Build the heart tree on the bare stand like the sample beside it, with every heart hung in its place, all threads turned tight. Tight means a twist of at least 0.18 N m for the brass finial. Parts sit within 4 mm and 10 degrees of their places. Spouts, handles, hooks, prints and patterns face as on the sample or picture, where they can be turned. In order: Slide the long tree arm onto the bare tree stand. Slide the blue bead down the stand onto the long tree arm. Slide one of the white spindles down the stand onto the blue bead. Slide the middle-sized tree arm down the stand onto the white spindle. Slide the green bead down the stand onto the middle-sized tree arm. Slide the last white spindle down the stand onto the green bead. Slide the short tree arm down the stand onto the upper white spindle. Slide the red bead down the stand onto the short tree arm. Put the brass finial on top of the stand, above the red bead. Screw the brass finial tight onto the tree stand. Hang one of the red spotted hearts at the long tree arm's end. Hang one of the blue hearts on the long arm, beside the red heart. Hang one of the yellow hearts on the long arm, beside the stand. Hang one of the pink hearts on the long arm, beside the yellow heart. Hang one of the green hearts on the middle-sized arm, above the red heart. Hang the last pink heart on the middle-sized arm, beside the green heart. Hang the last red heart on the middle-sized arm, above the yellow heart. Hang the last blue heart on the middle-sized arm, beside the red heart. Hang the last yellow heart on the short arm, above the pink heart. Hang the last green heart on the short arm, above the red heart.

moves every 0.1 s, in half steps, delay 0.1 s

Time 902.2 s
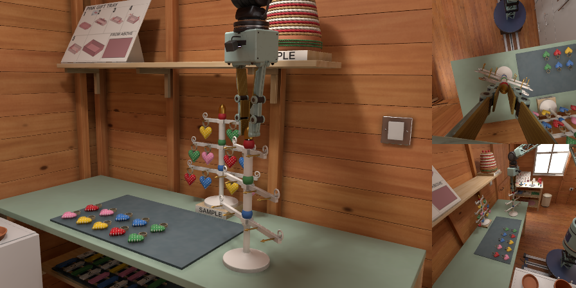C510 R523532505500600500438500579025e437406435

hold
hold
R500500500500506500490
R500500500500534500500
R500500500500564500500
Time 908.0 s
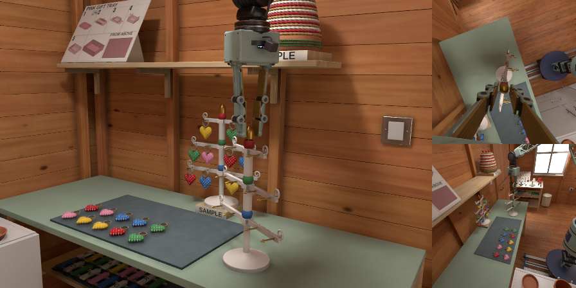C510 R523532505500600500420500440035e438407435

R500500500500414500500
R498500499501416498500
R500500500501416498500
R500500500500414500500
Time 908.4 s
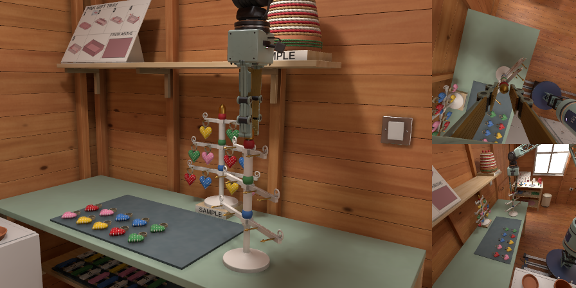C510 R523533505500600500469500405035e438406435

R502500501500414500500
R500502500500416500500
R498500499500434500500
R500500500500466500500
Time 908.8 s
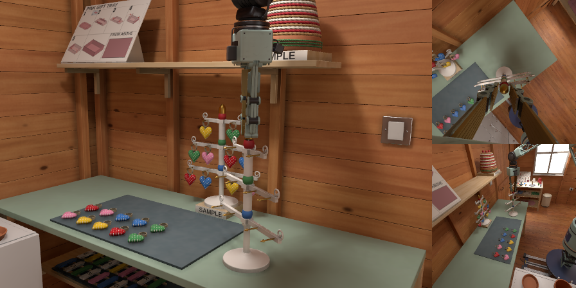C510 R523532505500600500529500404035e438406435

hold
hold
R500500500500502500482
hold
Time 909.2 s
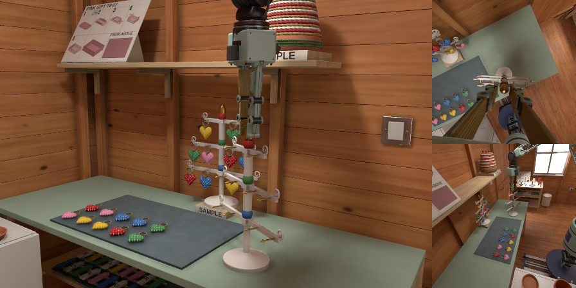C510 R523532505500600500537500407035e438406435

hold
hold
R500500500
hold
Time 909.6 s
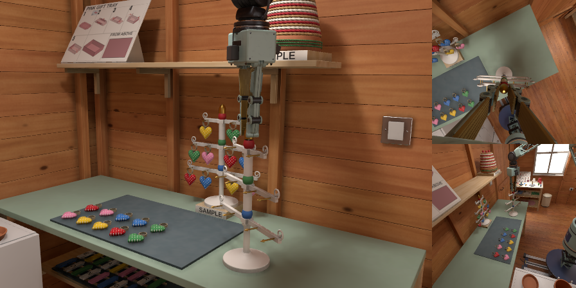C510 R523532505500600500537500407025e438406435

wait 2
R500500500500534500500
R500500500500568500500
R500500500500584500500
R500500500500584500500
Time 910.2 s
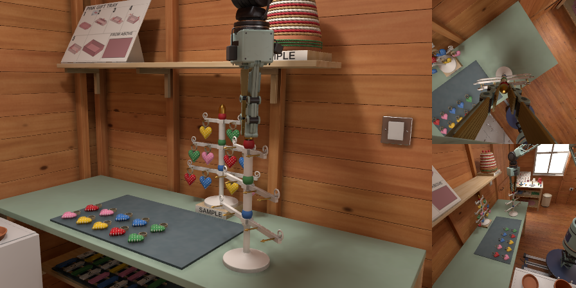C510 R523532505500600500507500400025e438406435

R500500500500584500500
R500500500500586500500
R500500500500586500500
R500500500500584500500
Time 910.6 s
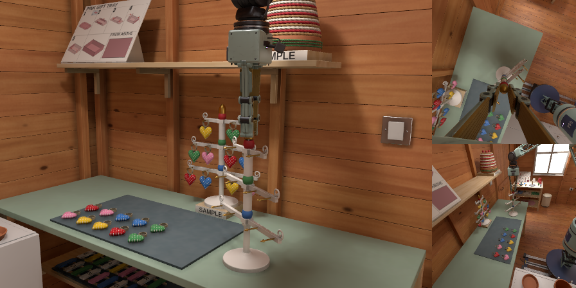C510 R523533505500600500448500415025e438406435

R500500500500584500500
R500500500500586500500
R500500500500586500500
R500500500500584500500
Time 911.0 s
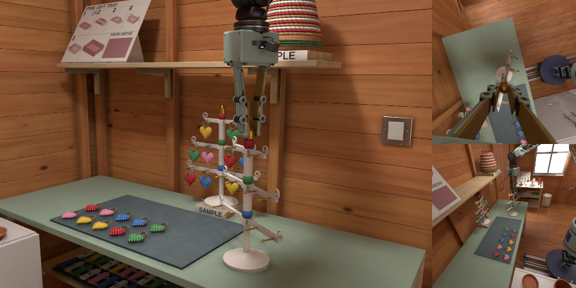C510 R523533505500600500408500461025e438406435

R500500500500584500500
R500500500500584500500
R500500500500584500500
R500500500500586500500
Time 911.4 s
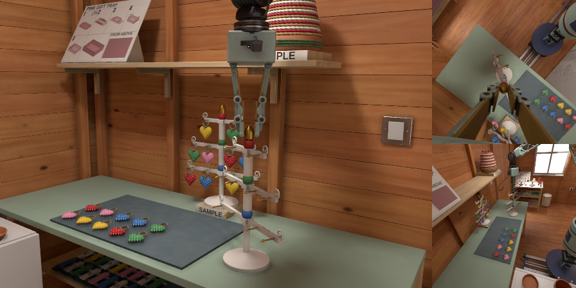C510 R523533505500600500402500520025e438406435

R500500500500586500500
R500500500500584500500
R500500500500584500500
R500500500500586500500
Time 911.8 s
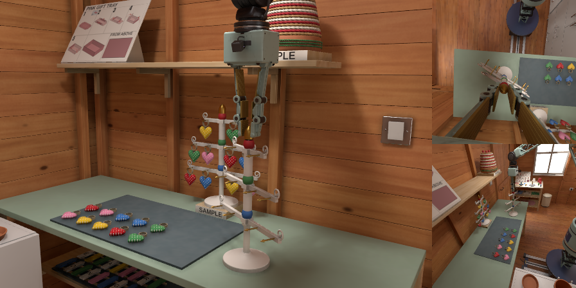C510 R523533505500600500431500573025e438407435

R500500500500586500500
R500500500500584500500
R500500500500584500500
R500500500500584500500
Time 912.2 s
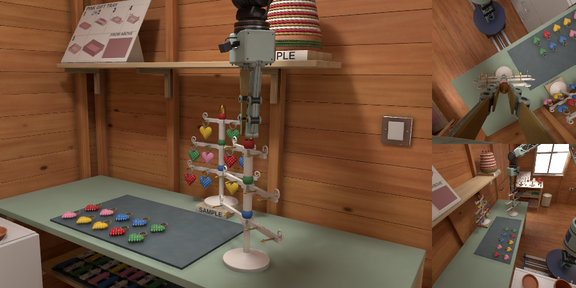C510 R523533505500600500486500599025e438407435

R500500500500584500500
R500500500500586500500
R500500500500586500500
R500500500500584500500
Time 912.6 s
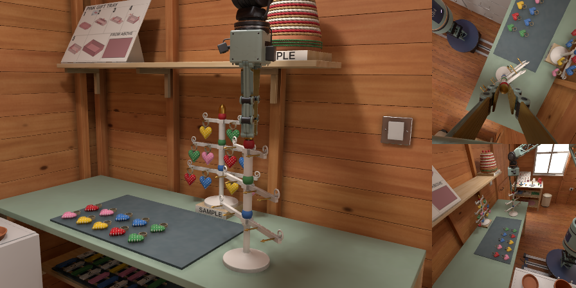C510 R523533505500600500546500589025e438407435

R500500500500584500500
R500500500500584500500
R500500500500584500500
R500500500500586500500
